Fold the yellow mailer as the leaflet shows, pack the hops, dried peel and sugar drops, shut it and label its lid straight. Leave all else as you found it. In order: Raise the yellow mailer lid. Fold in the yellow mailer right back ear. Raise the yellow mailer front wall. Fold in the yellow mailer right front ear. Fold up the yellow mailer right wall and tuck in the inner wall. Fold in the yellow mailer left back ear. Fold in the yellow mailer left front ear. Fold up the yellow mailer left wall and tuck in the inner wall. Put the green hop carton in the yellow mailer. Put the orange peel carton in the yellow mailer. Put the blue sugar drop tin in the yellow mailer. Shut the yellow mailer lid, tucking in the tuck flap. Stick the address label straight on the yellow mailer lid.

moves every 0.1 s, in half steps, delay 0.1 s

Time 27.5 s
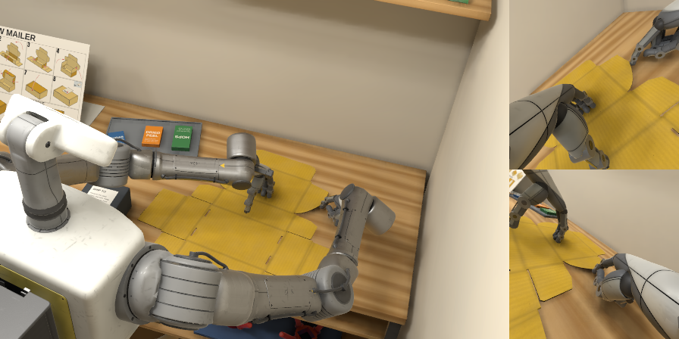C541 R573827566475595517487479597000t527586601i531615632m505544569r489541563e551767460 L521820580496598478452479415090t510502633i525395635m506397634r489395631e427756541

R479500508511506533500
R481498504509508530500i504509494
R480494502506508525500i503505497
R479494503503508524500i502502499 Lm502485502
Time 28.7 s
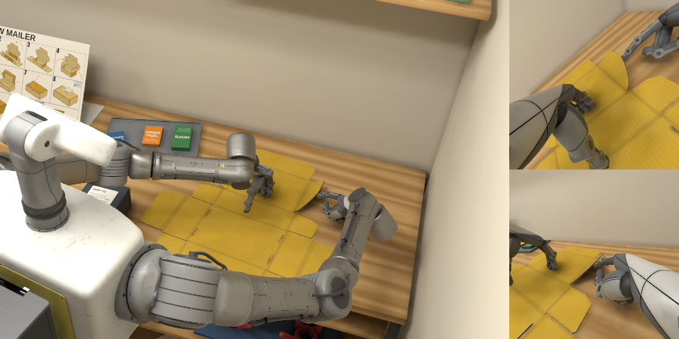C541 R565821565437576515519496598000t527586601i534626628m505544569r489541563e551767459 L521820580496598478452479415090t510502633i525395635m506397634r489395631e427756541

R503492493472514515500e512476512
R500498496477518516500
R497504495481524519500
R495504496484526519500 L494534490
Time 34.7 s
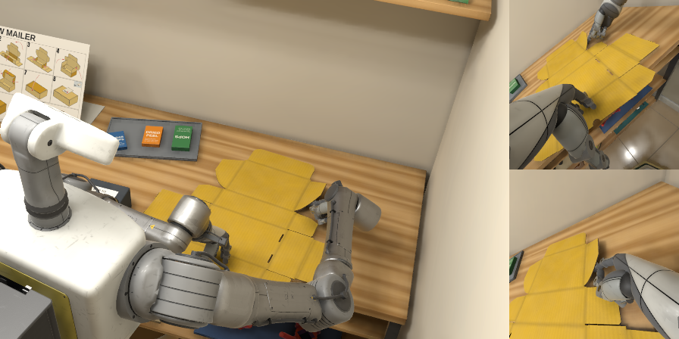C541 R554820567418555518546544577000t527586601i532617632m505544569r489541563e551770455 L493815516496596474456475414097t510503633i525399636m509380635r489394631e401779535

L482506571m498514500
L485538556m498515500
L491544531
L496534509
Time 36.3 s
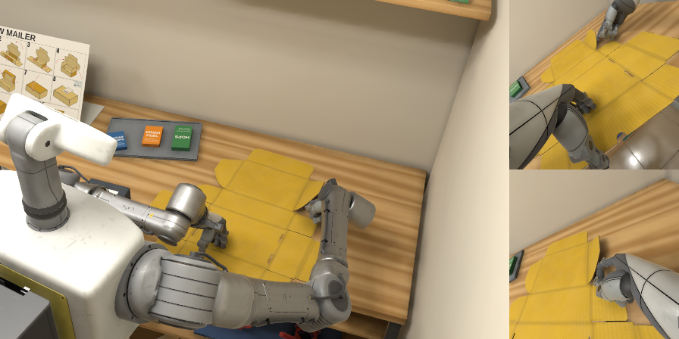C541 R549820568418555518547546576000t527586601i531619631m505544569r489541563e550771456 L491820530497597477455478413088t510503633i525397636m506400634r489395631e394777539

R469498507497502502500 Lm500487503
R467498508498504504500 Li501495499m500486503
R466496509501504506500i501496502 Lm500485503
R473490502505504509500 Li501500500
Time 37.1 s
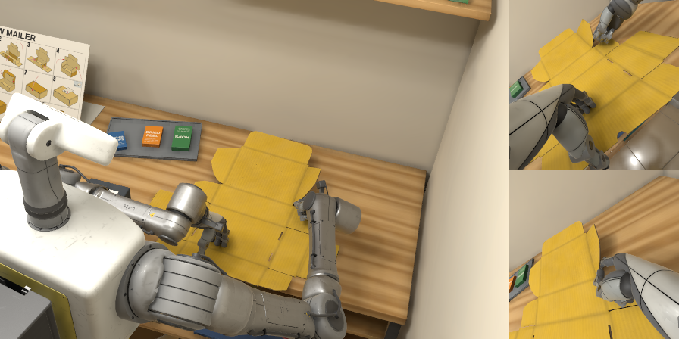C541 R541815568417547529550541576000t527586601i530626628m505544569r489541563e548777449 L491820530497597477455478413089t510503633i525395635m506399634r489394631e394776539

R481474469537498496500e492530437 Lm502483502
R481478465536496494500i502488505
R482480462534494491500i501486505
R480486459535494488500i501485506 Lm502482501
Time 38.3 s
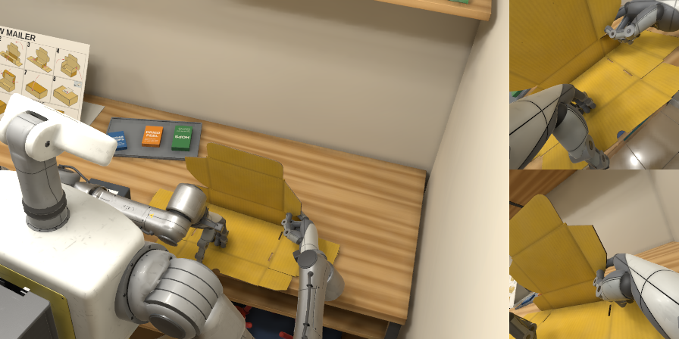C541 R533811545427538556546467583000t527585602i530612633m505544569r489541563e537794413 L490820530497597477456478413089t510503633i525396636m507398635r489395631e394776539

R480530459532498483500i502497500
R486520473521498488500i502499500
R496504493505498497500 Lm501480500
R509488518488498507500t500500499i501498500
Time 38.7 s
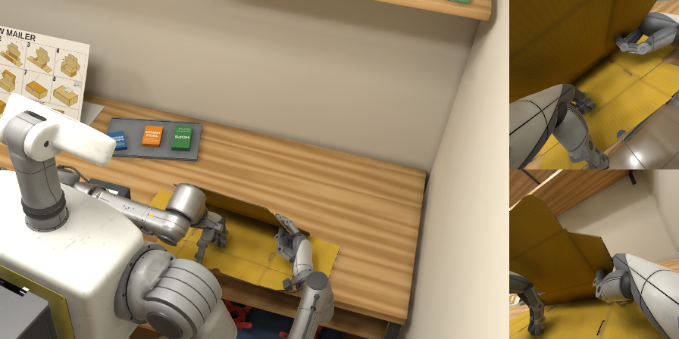C541 R530815539430535562541448575000t527585602i532612633m505543569r489541563e524801409 L490820530497597477456478413089t510503633i525396636m507398634r489395631e394776539

R516476537473500514500i500499500
R518472545467500515500i499500500
R520476544466502518500i499504499
R524482539466502518500i499504499
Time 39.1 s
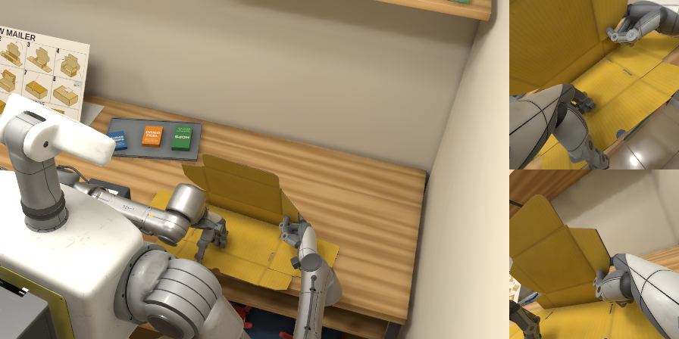C541 R532811545425538554544468584000t527585602i532612633m505543569r489541563e535795412 L490820530497597477456478413090t510503633i525396636m507397634r489395631e394776539

R529486536468504517500i499504499e558456535 Lm501481501
R536492532468504517500
R543498528466504518500t500500501i499502499
R559506520466504518500
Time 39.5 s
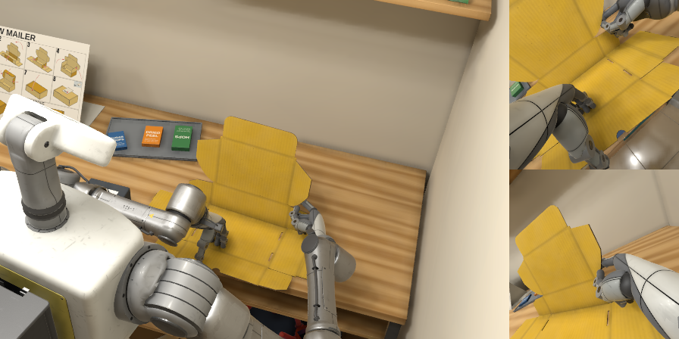C541 R539808552421540546549495587000t527585601i531617631m505544569r489541563e547785420 L490820530497597477456478413089t510503633i525396636m507398634r489395631e394777539

R574514514469504514500i500501500 Lm501481501
R575516504473498502500
R564516494479488489500
R554516488483480480500
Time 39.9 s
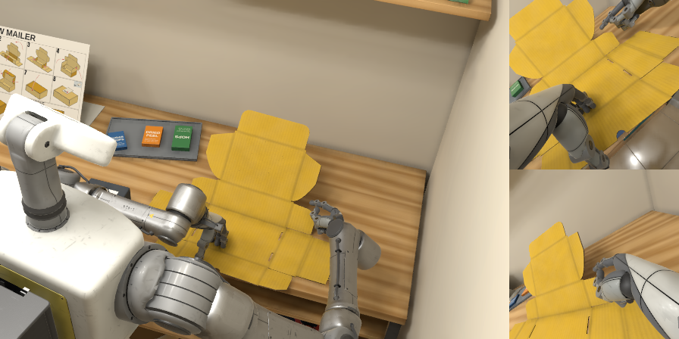C541 R553811554418543537548516586000t527585602i531619631m505544569r489541563e554777429 L490820530497597477456478413089t510503633i525396636m506398634r489395631e394777539

R544516487485478476500
R526522482481480476500
R512528477477486481500
R504520484484492489500
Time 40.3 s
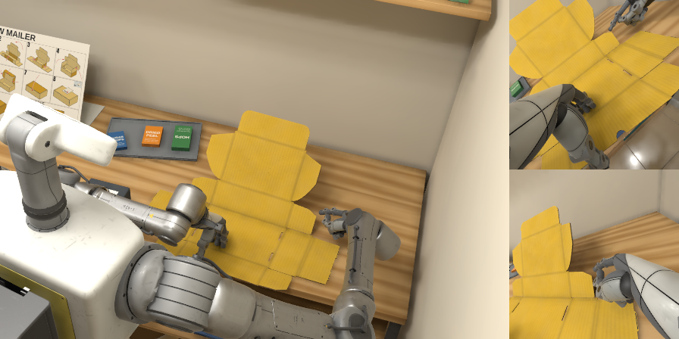C541 R561816549422559519538521590000t527585602i531618631m505544569r489541563e559770435 L490820530497597477456478413089t510503633i525396636m506398634r489395631e394777539

R501508495492498495500
hold
hold
hold
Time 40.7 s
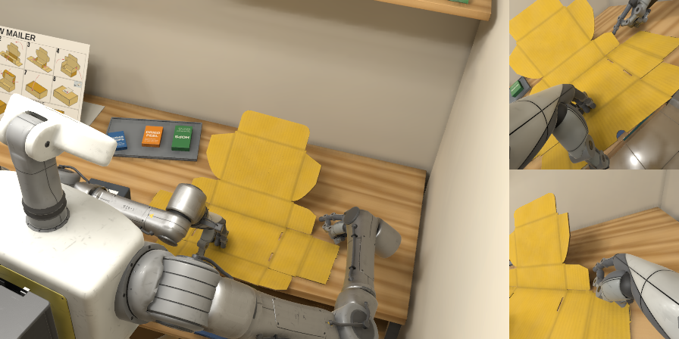C541 R562818548423563515537524590000t527585602i531618631m505544569r489541563e560768436 L490820530497597477456478413089t510503633i525396636m506398634r489395631e394777539

hold
hold
R498498501 Lm501482501
hold
R498500501
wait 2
R490508499500496500500
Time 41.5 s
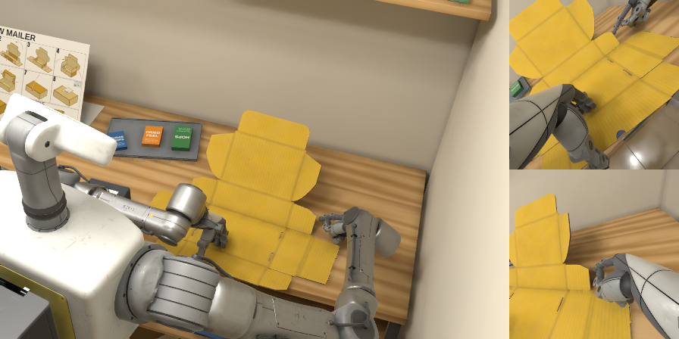C541 R562818548423563515537524590000t527585602i531618631m505544569r489541563e560768436 L490820530497597477456478413089t510503633i525396636m506398634r489395631e394777539

R477514497503494501500
R463510492509496499500
R454502486516500500500
R454490474524502502500
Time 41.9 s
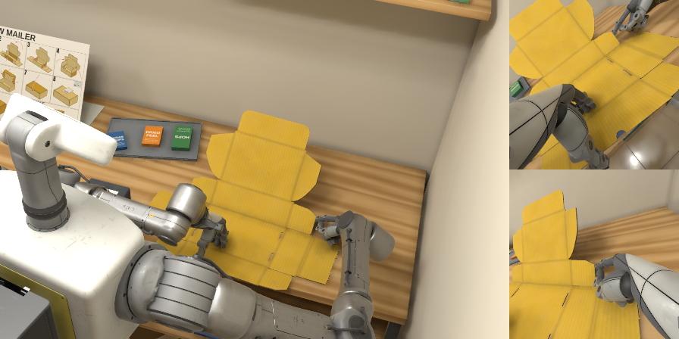C541 R556820546423562515535520592000t527585602i531619631m505544569r489541563e559770434 L490820530497597477456478413089t510503633i525396636m506398634r489395631e394777539

R460480468529502501500
R457474472526500501500
R448476480519500500500
R439482492512500500500
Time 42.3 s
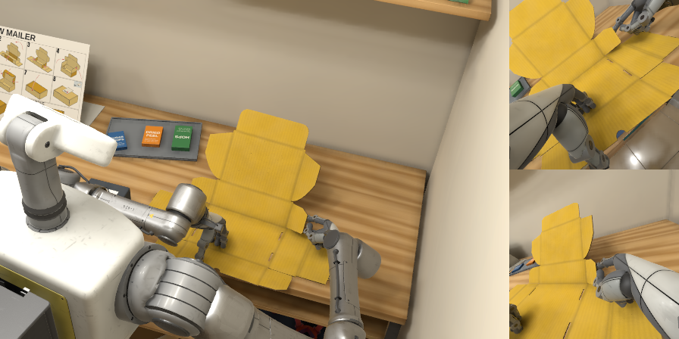C541 R547816541424559527536503593000t527585602i530619631m505544569r489541563e556776420 L490820530497597477456478413090t510503633i525396636m506397634r489395631e394777539

R434490503 Lm502482502
R432502511i502499500
R437514519
R445526529
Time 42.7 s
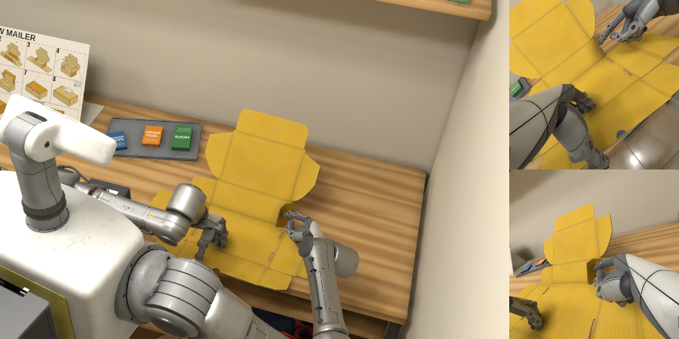C541 R534814542424558530536500593000t527585602i531619631m505544569r489541563e553780416 L490820530497597477456478413089t510503633i525396636m507398634r489395631e394777539

R456534539
R471542545i500499500 Lm501482501
R483542545
R492528529
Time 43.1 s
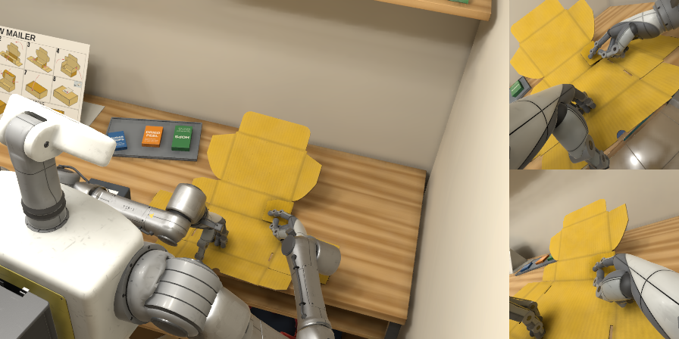C541 R526822550423557529536500593000t527585602i532618631m505544569r489541563e547785423 L490820530497597477456478413089t510503633i525396636m507398634r489395631e394777539

Ri499500500
R501502502i498500500
R501498497 Lm501481501
R505482478
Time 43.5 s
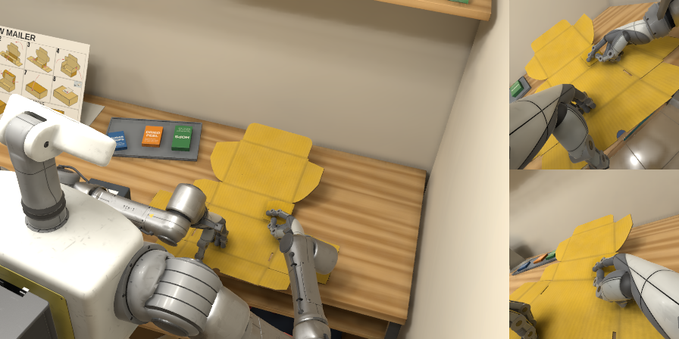C541 R525824552424558529536500593000t527585602i532617631m505544569r489540563e545786427 L490820530497597477456478413089t510503633i525396636m507398634r489395631e394777539

R513462459
R528454453i499500500
R541460456i500501500
R553464461
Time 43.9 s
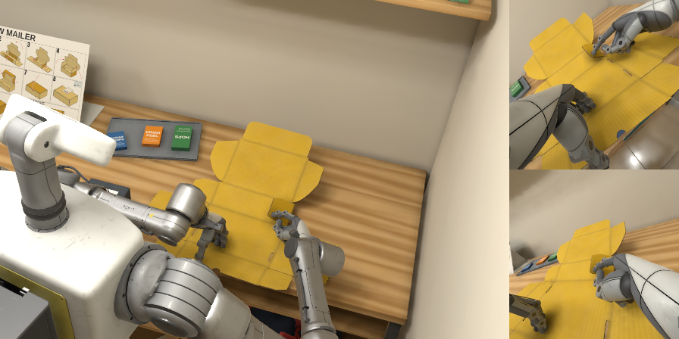C541 R530816544424558530536500593000t527585602i530617631m505544569r489540563e549784419 L490820530497597477456478413090t510503633i525396636m507397634r489395631e394777539

R558468465
R559468466
R556472461500498500500
R549488442501488490500
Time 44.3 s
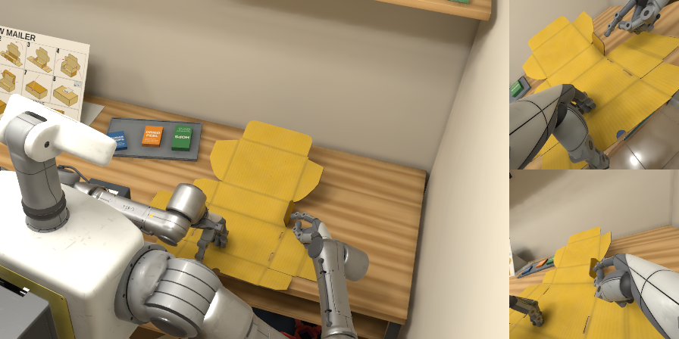C541 R542810536424558530536500593000t527585602i531618631m505544569r489540563e556778412 L490820530497597477456478413089t510503633i525396636m506398634r489395631e394777539

R542504423504480479500
R540510415507476473500 Lm501480500
R537510414506474471500
R534510417504474472500
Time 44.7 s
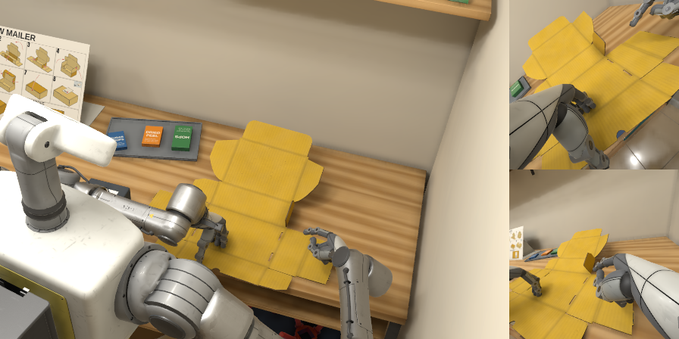C541 R551810519430568522523491597000t527585602i531618631m505544569r489540563e560771401 L490820530497597477456478413090t510503633i525396636m506397634r489395631e394777539

R527510418504474472500
R517510420506474471500
R503510423506474471500
R484512428504474472500
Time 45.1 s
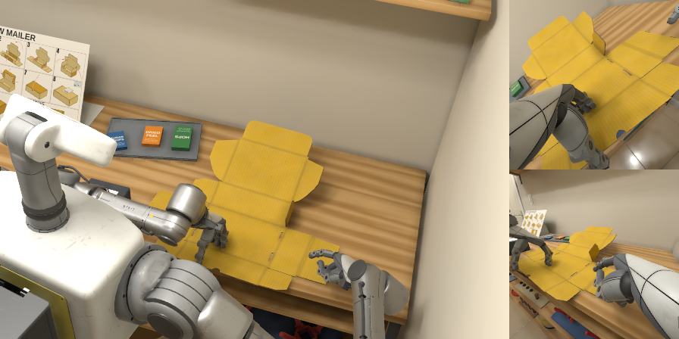C541 R557813501444581514502484599000t527585602i531618631m505544569r489540563e561765389 L490820530497597477456478413090t510503633i525396636m506397634r489395631e394777539

R472512430504474472500
R466510432504474472500e495468445
R463510436504474472500e494468448
R457510449504474472500e493474457 Lm502481501
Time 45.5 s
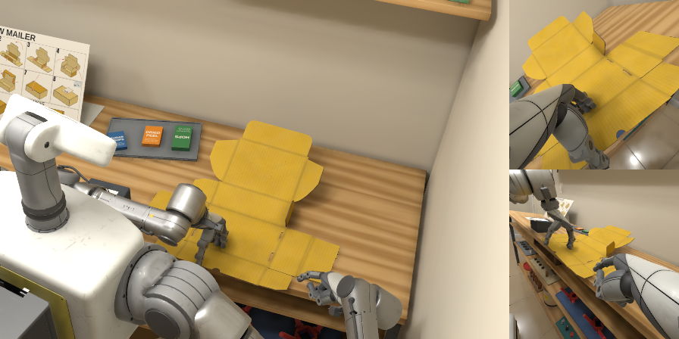C541 R552815486460591508481483597000t527585602i531618631m505544569r489540563e560759377 L490820530497597477456478413090t510503633i525396636m506397634r489395631e394777539

R451512466507474473500
R446514493507474473500
R439516516504474472500
R434516533504476472500
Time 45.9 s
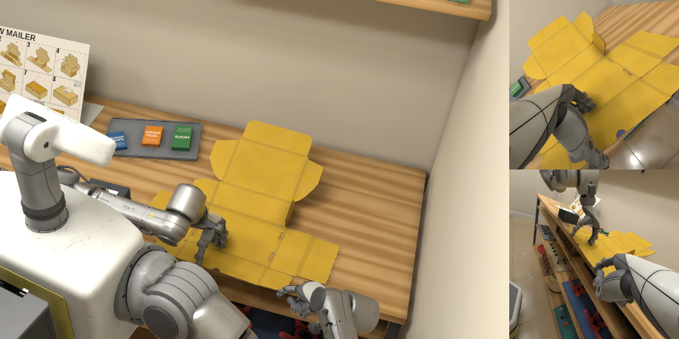C541 R542818481479597507459485590000t527585602i531618631m505544569r489540563e558756370 L490820530497597477456478413090t510503633i525396636m507397634r489395631e394776539

R430518542506476471500
R429516548507476473500
R427516549507476473500 Lm501481501
R419518551505484481500
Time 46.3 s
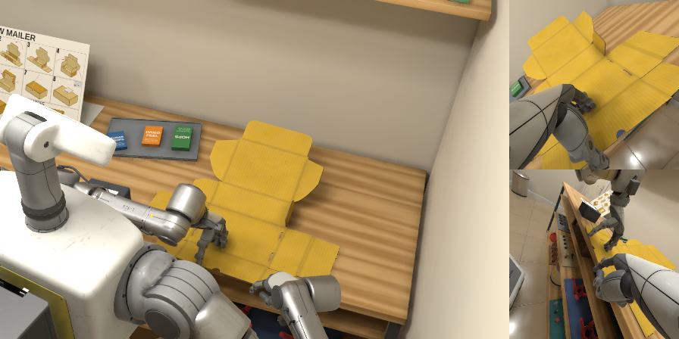C541 R529822489498600509442492581000t527585602i531618631m505544569r489540563e556766379 L490820530497597477456478413090t510503633i525396636m507397634r489395631e394776539

R419520551e458576558
R446512535502498499500e469552538
Re487520513
R498500501
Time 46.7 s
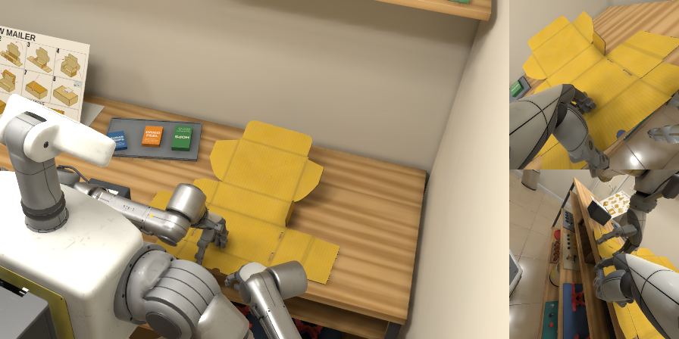C541 R516825498504599510437495577000t527585602i531618631m505544569r489541563e550780390 L490820530497597477456478413089t510503633i525396636m507397634r489395631e394777539

Lm501481501
hold
hold
R502500508503500498500
R504498514507500496500
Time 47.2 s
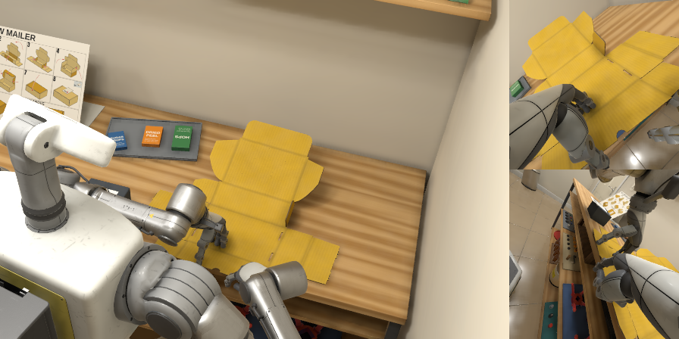C541 R516825498504599511437494577000t527585602i531618631m505544569r489541563e549780390 L490820530497597477456478413090t510503633i525396636m506397634r489395631e394777539

R505496516510500497500
R507496515511500495500
R507498515511500495500
R505496516511500495500
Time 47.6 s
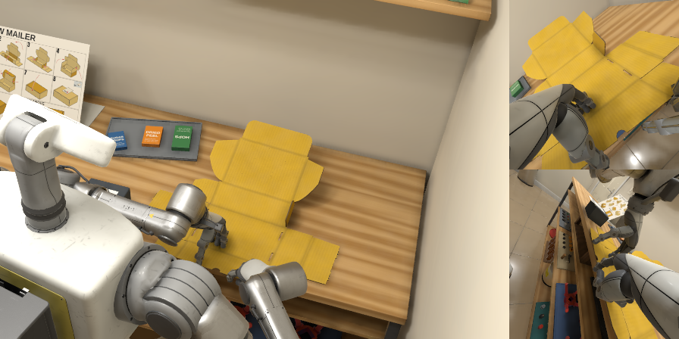C541 R517824501507598518437490577000t527585602i531618631m505544569r489541563e548781390 L490820530497597477456478413090t510503633i525396636m506397634r489395631e394777539

R505486516519500493500
R505478516526500489500 Lt500497501i500501500m501492502r500502500
R506474517528502488500i497504499 L496530498t500496501m500499502r500503500
R509474523527502491500i497505499 L498530501487500506500t500490501i500503500m500503501r500505500
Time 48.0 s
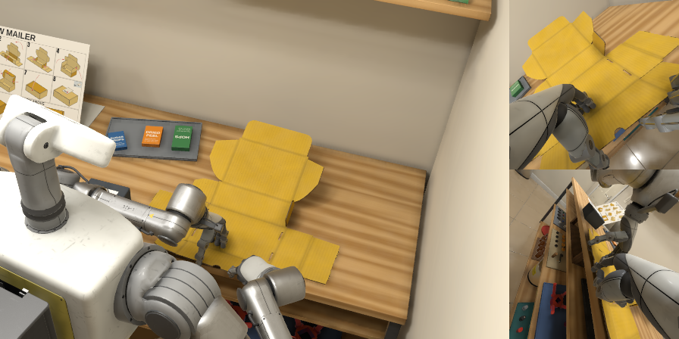C541 R518821504512594532435483574000t527585602i535615632m505544569r489541563e546782387 L490820530497597477456478413088t510502634i525397636m506397634r489396631e394777539

R511476530521502492500i494506498 L498528501t501481500i500508501m500506501r500504500
R512478535516504492500i493506498 L498530501485500507500t501479500i500510501m500506501r500505500
R513480537513504494500i493506498 L496530500t501473497i500516500m500510500r500504500
R513484537512504497500i494504499 L495530499485500507500t501480496i500516499m500510500r500505500
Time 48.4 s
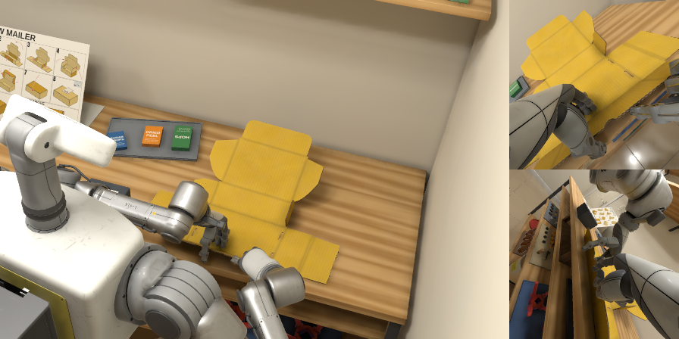C541 R520816510517588545434476571000t527585602i533618631m505544569r489541563e543784385 L492820532497597476456477413061t513482635i524404636m506405634r489401631e395776540

R515486540510504497500i495503499 L495530496t498514499i500502499m500500501
R514490538 L494528494t497517501i500505500m500501501r500507500
R508494525502502499500 L493528492488500507500t497519501i500502500m500497501r500505501
Ri496501500 L495528496t499503501i500505501m501499502r500508501
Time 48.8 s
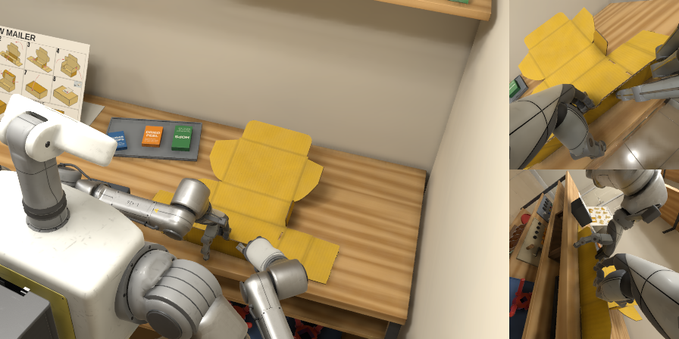C541 R523813517519585549434474570000t527585602i531621630m505544569r489541563e544785390 L492821534497596474456475414059t513486634i525409635m506413634r489406631e395776540

Ri496500500 L495528496488498507500r500507501
Ri497500500 L495528496487498506500t500497500i500504501m500499501r500504501
L495530496t500496500i500502501m500499501r500503500
Ri497499500 L495530496490500506500t501489499i499505501m500501501r500503500
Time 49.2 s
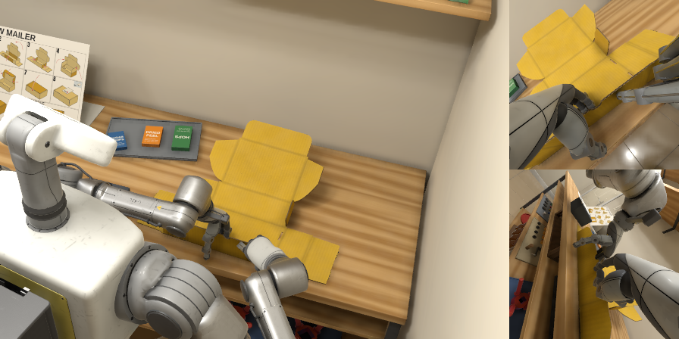C541 R523813518519585549433474570000t527585602i530620631m505544569r489541563e544785391 L493821535496596472457473414054t513486634i525414634m506417634r489414631e396775540

Ri498499500 L495530496490500506500t501479497i499510500m500504500
L495530496488500507500t502477495i499513499m500505499r500503500
L495530496t502476494i499516498m500507499r500502500
Ri498498501 L494528494t500489497i499511499m500506500r500503501
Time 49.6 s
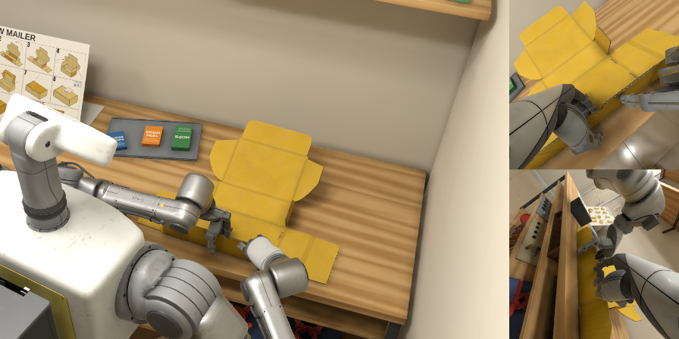C541 R524813518518585550433474570000t527585602i531620630m505544569r489541563e544785391 L494822536495595470458471414024t516465631i524425634m506424633r489420630e396775540

L494524494491498505500t497514504i501495502m500498503r499503502
R501498497 L494524494t497517505i501494502r499498503
R512498477i498497501 L495524496491498501500t497513504r499499502
R523500458498504501500 L496524498491498501500t500502501i501495502m500496503r500498502
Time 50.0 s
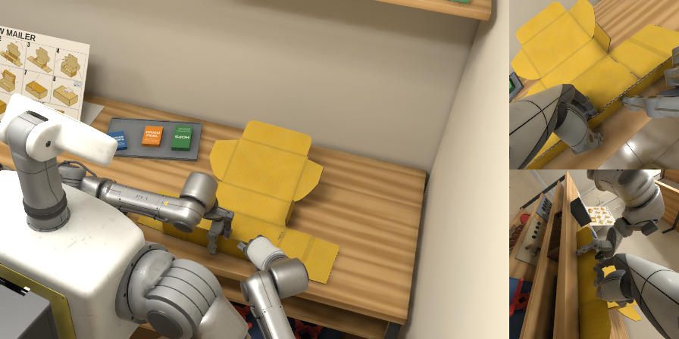C541 R524813517518585550434474570000t527585602i531619631m505544569r489541563e544785391 L494822537493595469459469414025t515472633i524431633m506429632r489425629e398774541

R532504457490510511500e511474461 L496524498t500500501i501493502r500501502e499502498
R537506468482514520500i501500500e516476481 L497526499492498502500t501490499i500498502m500496503r500503502
R541506475477518523500i502501500 L497526502t502478494i500503500m500499502r500503502
R540506478477518523500 L497526502492498502500t503467488i499509498m500501501
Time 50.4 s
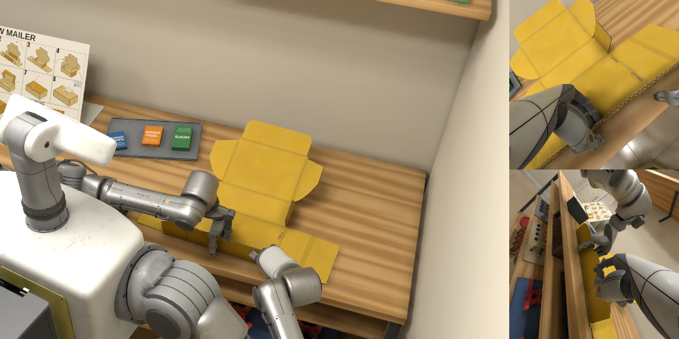C541 R531814509513590541441474577000t527585602i529617631m505544569r489541563e547780384 L495823538493594467459467415021t515471634i524435633m506433632r489430629e398773541

R539504476477518523500 Lt503473489
R539502476476518526500 L495522496494498501500t501479492i499507498m500500502r500499502
R538502477475518524500 Lt501482493i500503499r500500503
R535500481478516522500 Lt501485495i500501500r500500503
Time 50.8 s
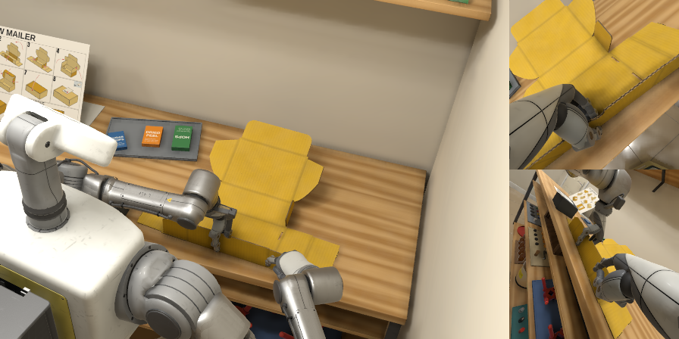C541 R539815503500597524457478588000t527585602i531618631m505544569r489541563e552773383 L495823538492594466460466415003t517459631i523442631m506437630r489434629e399773541

R523500488487512513500 Lt500491497i501498501m500496503
R509500495 Lt499495499i501495502m501494503
R499500498498500501500 Lt499499500i501493502m501493504r500497502
Lt499501501i501493502m501492504
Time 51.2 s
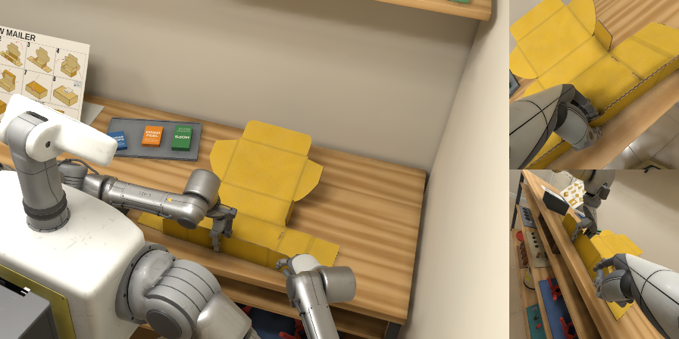C541 R543816500494598516465482592000t527585602i531618631m505544569r489541563e556769382 L495823538492594465460465415004t517460632i524441632m506439630r489438629e399773541

Lt499502501i501492503
R501500502499502498500 Lt499504501i501491503m500491505
R511494503491514496500
R521490508482524494500 Lt499503501m500490505
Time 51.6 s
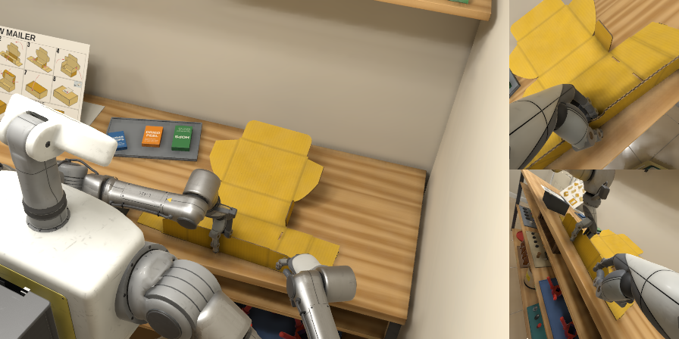C541 R543816500494599515466484593000t527585602i531618631m505544569r489541563e556769383 L495823538492594465460465415008t516464633i524440632m506439630r489438629e399773541

R519488524480530498500
R509490539483534503500 Li501490504
R498494548488534507500
R489494551489532509500 Lt499500500
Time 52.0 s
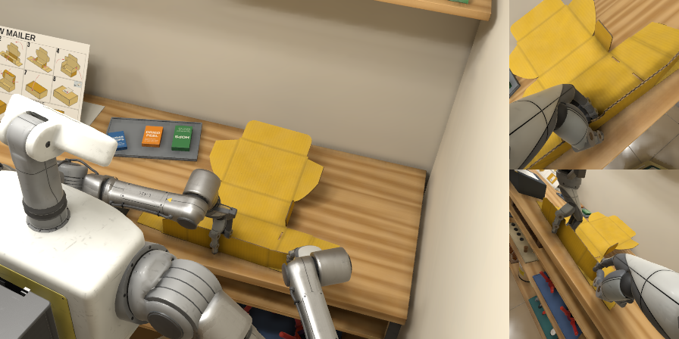C541 R547814505495600503488496599000t527585602i531618632m505544569r489541563e555773390 L495823538492594465460465415011t516467634i523440632m506439630r489438629e399773541

R478492556485528509500i500502499 Li501490503
R468490559482526509500
R454488556479522508500
R442486547478520506500i500503499
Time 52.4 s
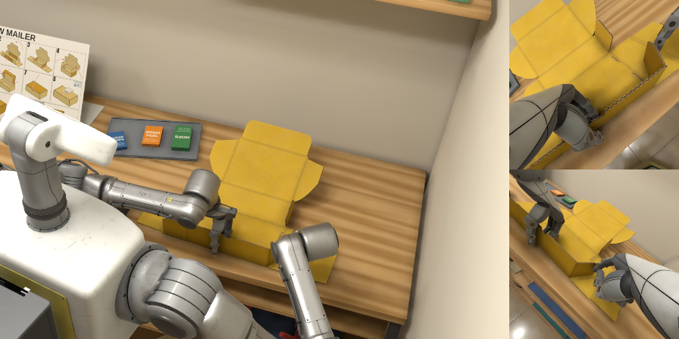C541 R542812516488599494508507599000t527585602i531617631m505544569r489541563e553780407 L495823538493593465460465415012t516468634i523440632m506439631r489438630e399773541

R432484534477514497500
R429484522475506489500 Lm501490505
R430486507479500489500i501502499
R432490492483498491500
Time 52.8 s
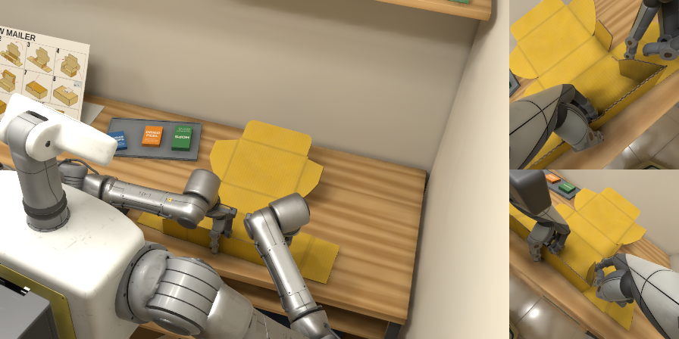C541 R528809522489597478518524596000t527585602i530619631m505544569r489541563e551782426 L495823538492593465460465415012t516468634i523440632m506439631r489438630e399773541

R441492475487498494500i502501499 L494520494
R450494465490496495500i502500500
R470496474i502499501
R489498490497498499500i501498501
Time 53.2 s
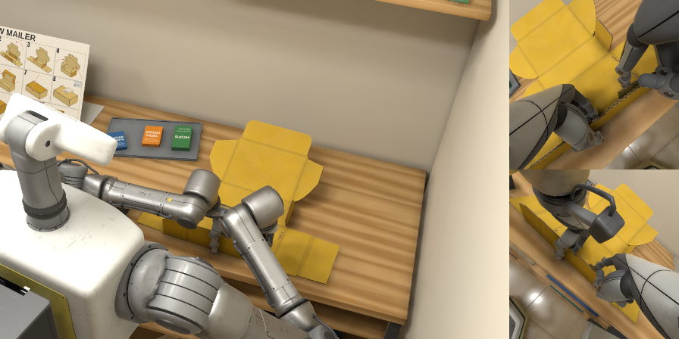C541 R517808516494595471518530594000t527585602i531621630m505544569r489541563e548783432 L495823538493594465460465415012t515468634i523440632m506439631r489438630e399773541

R497500499
R500502504
R520502521502498499500i500495502
R543502537505498501500
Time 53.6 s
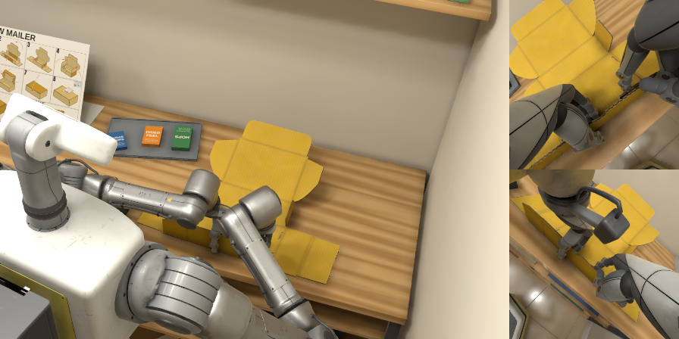C541 R517808516494595470517531594000t527585602i532621630m505544569r489541563e548784432 L495823538493594466460466415013t515469634i524440632m506438631r489438630e399773541

R563496534510494505500i500496501
R572490522517488509500
R572486510520482509500i500501500
R565484503517478509500
